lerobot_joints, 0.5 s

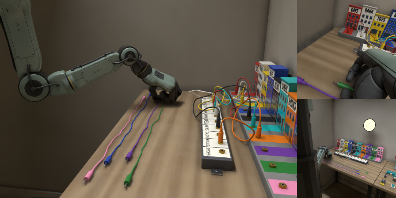R joints 14 0 112 0 -68 34, 606 -87 1, 28 28 -92, 76 -65 3, 9, tips 22 36 128, 24 76 131, 8 52 90, -13 48 80. Torso joints 541. Base. Camera 12 -1022 330, 46 84 -28, 88 -48 -1
{"j1.pos": 13.6, "j2.pos": -0.1, "j3.pos": 112.1, "j4.pos": 0.0, "j5.pos": -67.6, "j6.pos": 34.4, "grip.pos": 8, "thumb_x.pos": 22.4, "thumb_y.pos": 36.4, "thumb_z.pos": 128.4, "index_x.pos": 23.8, "index_y.pos": 76.0, "index_z.pos": 130.6, "middle_x.pos": 8.3, "middle_y.pos": 52.4, "middle_z.pos": 89.5, "ring_x.pos": -13.3, "ring_y.pos": 48.4, "ring_z.pos": 80.1, "t1.pos": 541.0, "forward.pos": 0.0, "left.pos": 0.0, "turn_left.pos": 0.0}

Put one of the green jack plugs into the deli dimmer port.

{"j1.pos": 13.4, "j2.pos": -0.4, "j3.pos": 111.0, "j4.pos": -0.1, "j5.pos": -66.4, "j6.pos": 34.3, "grip.pos": 8, "thumb_x.pos": 21.9, "thumb_y.pos": 36.0, "thumb_z.pos": 129.4, "index_x.pos": 23.9, "index_y.pos": 76.6, "index_z.pos": 129.9, "middle_x.pos": 8.3, "middle_y.pos": 52.4, "middle_z.pos": 89.5, "ring_x.pos": -13.3, "ring_y.pos": 48.4, "ring_z.pos": 80.2, "t1.pos": 540.8, "forward.pos": 0.0, "left.pos": 0.0, "turn_left.pos": 0.0}
